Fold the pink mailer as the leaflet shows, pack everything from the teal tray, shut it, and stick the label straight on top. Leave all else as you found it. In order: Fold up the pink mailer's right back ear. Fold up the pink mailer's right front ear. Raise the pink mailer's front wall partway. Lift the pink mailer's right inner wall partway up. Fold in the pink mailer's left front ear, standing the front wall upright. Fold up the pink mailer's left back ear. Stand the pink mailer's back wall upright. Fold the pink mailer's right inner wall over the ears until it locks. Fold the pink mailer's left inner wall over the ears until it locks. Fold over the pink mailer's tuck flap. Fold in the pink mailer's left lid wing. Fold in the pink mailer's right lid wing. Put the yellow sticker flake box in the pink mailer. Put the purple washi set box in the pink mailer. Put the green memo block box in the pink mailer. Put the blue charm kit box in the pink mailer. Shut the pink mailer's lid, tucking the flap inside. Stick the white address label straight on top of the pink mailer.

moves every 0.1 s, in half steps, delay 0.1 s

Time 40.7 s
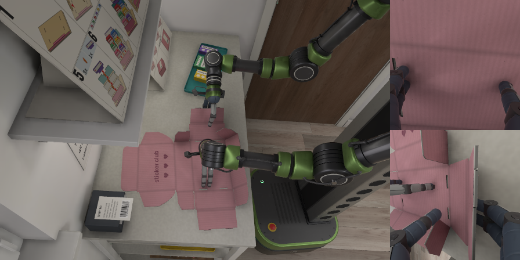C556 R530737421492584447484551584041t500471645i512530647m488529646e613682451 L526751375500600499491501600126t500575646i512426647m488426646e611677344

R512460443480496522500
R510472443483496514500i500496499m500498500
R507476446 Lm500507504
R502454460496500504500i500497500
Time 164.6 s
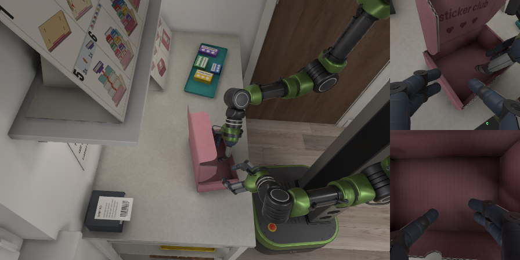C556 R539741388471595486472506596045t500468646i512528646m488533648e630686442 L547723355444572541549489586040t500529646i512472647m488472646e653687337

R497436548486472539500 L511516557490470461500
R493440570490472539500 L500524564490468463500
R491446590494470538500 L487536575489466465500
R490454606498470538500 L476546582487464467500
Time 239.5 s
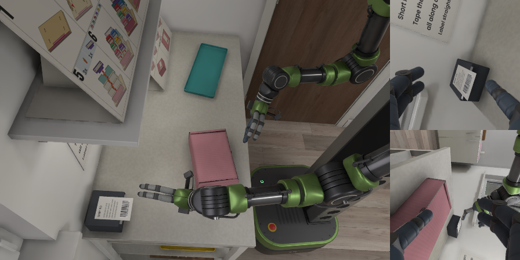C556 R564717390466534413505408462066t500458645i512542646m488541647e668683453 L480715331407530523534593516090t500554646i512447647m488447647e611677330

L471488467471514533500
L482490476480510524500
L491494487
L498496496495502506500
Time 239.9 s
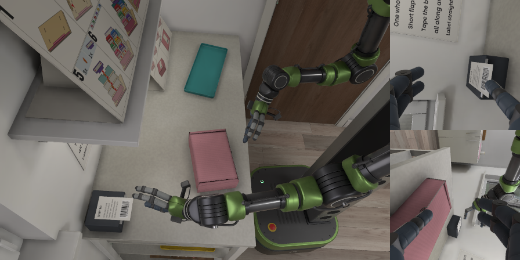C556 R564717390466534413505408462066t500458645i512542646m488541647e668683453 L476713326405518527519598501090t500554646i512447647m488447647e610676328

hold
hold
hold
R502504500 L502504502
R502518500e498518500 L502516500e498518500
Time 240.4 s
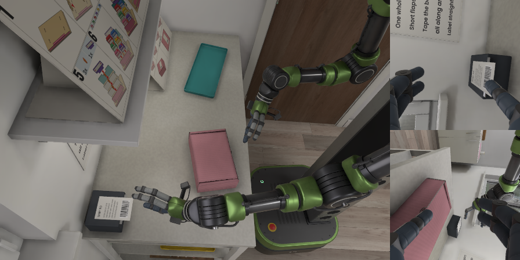C556 R564717390466534413505408462066t500458645i512542646m488541647e668683453 L475713326405517527517598499090t500554646i512447647m488447647e609676328

R502536500e500536500 L502534500e498536500
R502552500e500552500 L504550500e498552500
R502558500e500556500 L502558500e498556500
R502554500e500556500 L502554500e498556500
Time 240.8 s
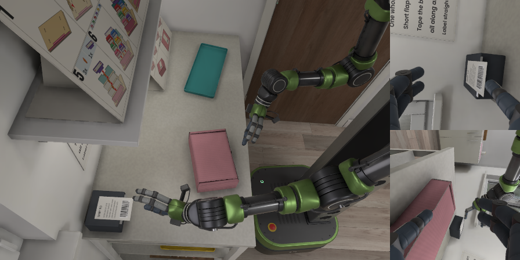C556 R564723390466534413505408462066t500458645i512542646m488541647e668687453 L476719326405517527518598499090t500554646i512447647m488447647e609680328

R502540500e498548500 L502540502e498548500
hold
hold
hold
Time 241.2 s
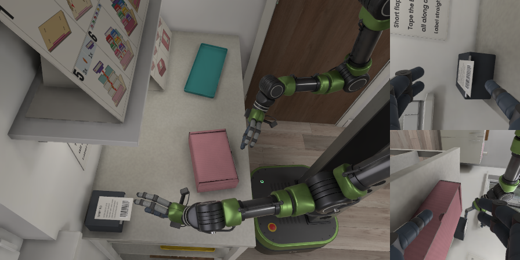C556 R564729390466534413505408462066t500458645i512542646m488541647e668695453 L475725326405517527517598499090t500554646i512447647m488447647e610688328

L502500500
hold
hold
R496500504499512492500t500503500i500497500m500497500 L492536499t500498500i500501500m500503500
R491498505498526482500t500511500i500489500m500489500 L484568500t500490500i500510500m500511500
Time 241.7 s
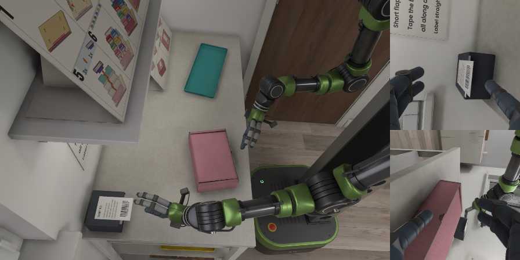C556 R564729390466534413505408462066t500458645i512542646m488541647e668695453 L475725326405517527517598499090t500554646i512447647m488447647e609688328

R487496505495536473500t500512500i500488500m500488500 L484570500t500489500i500511500m500512500
R485494507495540471500t500512500i500488500m500488500 Lt500489500i500511500m500512500
R483494506493540471500t500511500i500488500m500489500 Lt500489500i500511500m500512500
R483494508493540471500t500503500i500498500m500497500 Lt500488500i500512500m500512500
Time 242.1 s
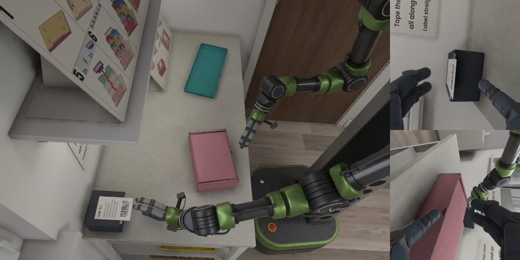C556 R561729391455538419485408465041t500471645i512530646m488529647e667695454 L473735326405517527517599499067t500543646i512458647m488459647e605686327

R481494508493540471500t500513496i500490498m500489497 L504498500t500488500i500512500m500512500
R479494508493540471500t500501500i500499500m500499500 Lt500488500i500512500m500512500
R477492508493540471500t500511497i500491498m500491498 Lt500488500i500513500m500512500
R477492508493542473500t500497502i500500501m500501501 Lt500495499i500504499m500503499
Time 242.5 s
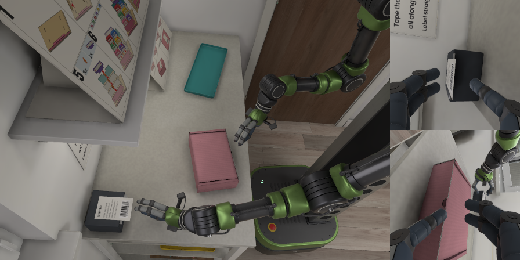C556 R558728392444543429464410474026t500479644i512523646m488522646e665696454 L473735326405517527517598499039t500529646i512471647m488473647e605686327

R477492508493542473500t500504499i500496499m500496499 Lt500485495i500512497m500511497
R477492508493542473500t500495502i500502501m500503501 Lt500496499i500504499m500503500
R477492508493540473500i500501501 Lt500487496i500511497m500510498
R477492508493540471500 Lt500504502i500499501m500498501
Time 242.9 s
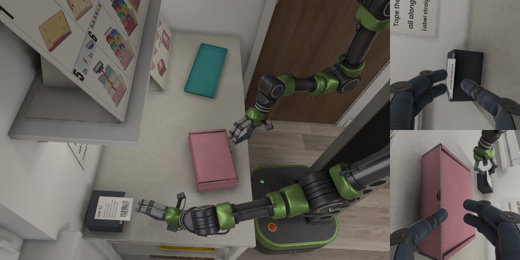C556 R553727394436550441446417489023t500480644i512521646m488520646e661697453 L473735326405517527517598499020t500518643i512481645m488481645e605686327

R477492508493540471500 Lm500498501
R477492508493542471500
R477494508493542473500
R477494508493542473500
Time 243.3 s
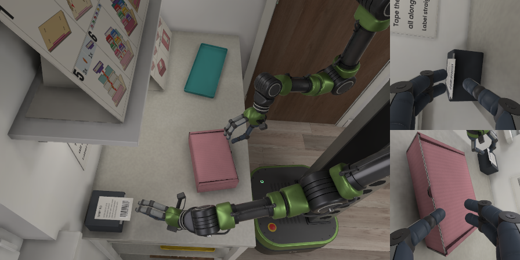C556 R549726395433558455433426506028t500477645i512522646m488522646e655698452 L473735326405517527518598499023t500521645i512480646m488480646e605686327

R477494508493540471500
R477494508493540471500
R477494508493540471500
R477494506493540471500
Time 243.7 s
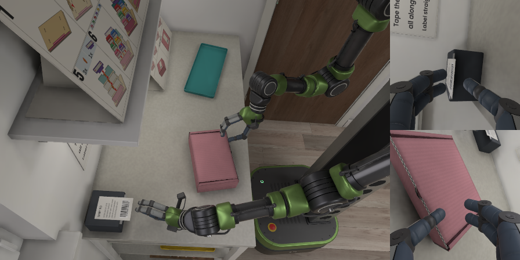C556 R545726397434567467425438525028t500477645i512522647m488522646e649699449 L473735326405517527517598499024t500521645i512480646m488480646e605686327

R475492506495540471500
R475492506495540471500
R475494506495540471500
R475494506493540471500
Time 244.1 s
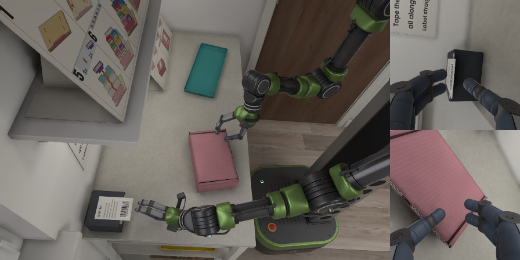C556 R541725398439577480424452544028t500477645i512522647m488522646e641699446 L473735326405517527517598499024t500521645i512480646m488480646e605686327

R473494507493540471500
R473492507493540471500
R471492507495540469500
R471492507495540469500
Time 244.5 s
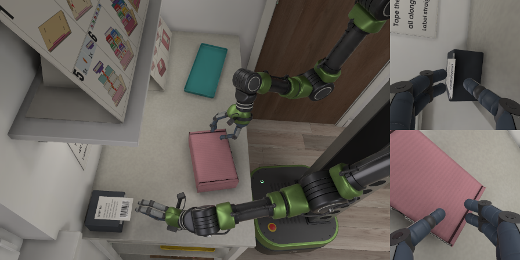C556 R537725399449585489430466562028t500477645i512522647m488522646e632698443 L473735326405517527517598499024t500521645i512480646m488480646e605686327

R469492507495540469500
R469492509495540471500
R469492509495540471500
R467492509495540471500
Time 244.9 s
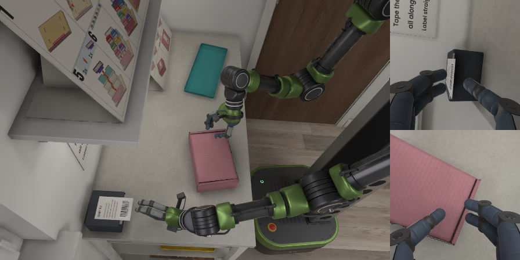C556 R532724400463593497441479578028t500477645i512522647m488522646e622697440 L473735326405517527517598499024t500521645i512480646m488480646e605686327

R465490511493540471500
R465490513493540471500
R465492513493542471500
R464492515495542471500
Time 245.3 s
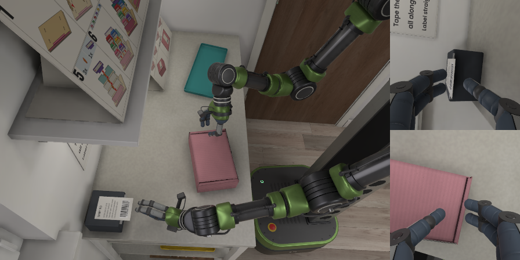C556 R527723402478598500457490590028t500477645i512522647m488522646e612694439 L473735326405517527518598499024t500521645i512480646m488480646e605686327

R462494514493542471500
R464494515492538475500
R473494511494528481500
hold
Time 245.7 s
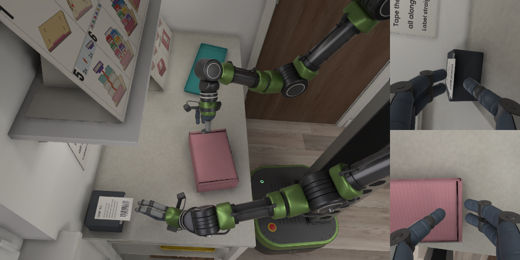C556 R521722404494600500478499598028t500477645i512522647m488522646e603690438 L473735326405517527518598499024t500521645i512480646m488480646e605686327

hold
hold
hold
hold
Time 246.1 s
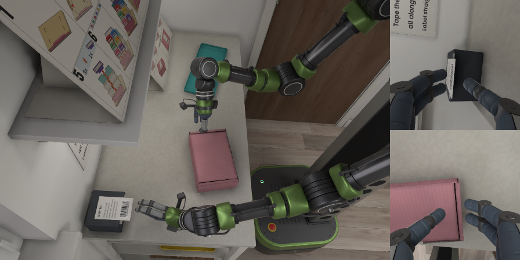C556 R520722404497600499482501598028t500477645i512522647m488522646e600689438 L473735326405517527517598499024t500521645i512480646m488480646e605686327

hold
hold
L500498502
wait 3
L482500502
L460502502
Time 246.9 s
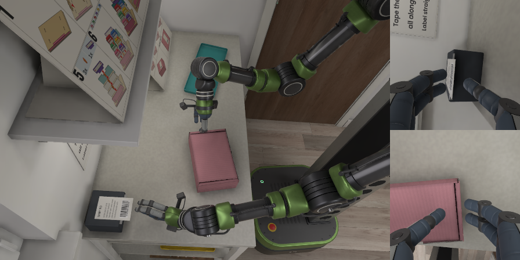C556 R520722404497600499482500598028t500477645i512522647m488522646e600689438 L473735326405517527517598499024t500521645i512480646m488480646e605686327

L445502503
L446502501
L464500501
L482498500
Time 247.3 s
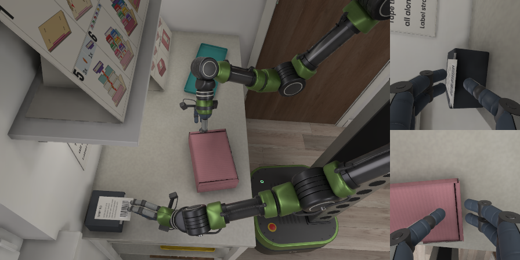C556 R520722404497600499482500598028t500477645i512522647m488522646e600689438 L465736326405517528517599499024t500521645i512480646m488480646e595679326

hold
hold
hold
hold
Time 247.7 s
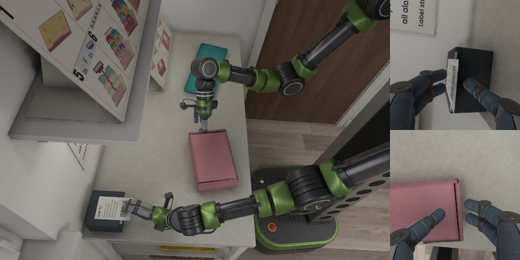C556 R520722404497600499482500598028t500477645i512522647m488522646e600689438 L463736326405517527517598499024t500521645i512480646m488480646e592676325

Lt500496500i500504500m500505500
hold
Li500504500
Lt500496500i500504500m500505500
